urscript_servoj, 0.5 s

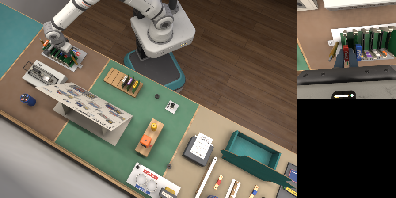R joints 95 33 92 1 55 -42, 10 -572 915, 1 -1 -100, -81 -59 0, 11. Torso joints 430. Base. Camera 797 -416 2080, -28 13 -95, 41 91 0
servoj([1.6618, 0.5673, 1.6069, 0.0126, 0.9627, -0.7331])
rq_move(231)
set_torso([0.430])
set_base([0.000, 0.000, 0.0000])

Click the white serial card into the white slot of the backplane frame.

servoj([1.6631, 0.5567, 1.6107, 0.0127, 0.9663, -0.7348])
rq_move(196)
set_base([0.000, 0.000, 0.0002])
